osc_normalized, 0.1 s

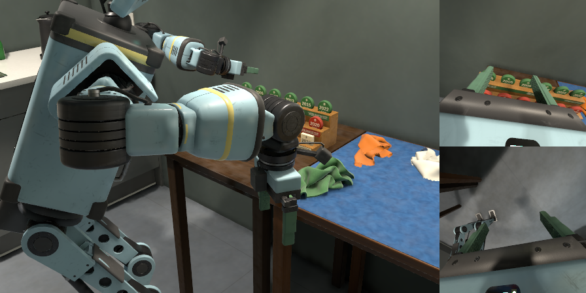R 336 -507 957, 0 0 -100, 0 -100 0, 110. L 577 388 1004, 82 48 -31, 50 -86 1, 80. Base. Camera 63 -1168 1442, 22 88 -42, 96 -26 -4

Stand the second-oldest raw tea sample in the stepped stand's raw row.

done
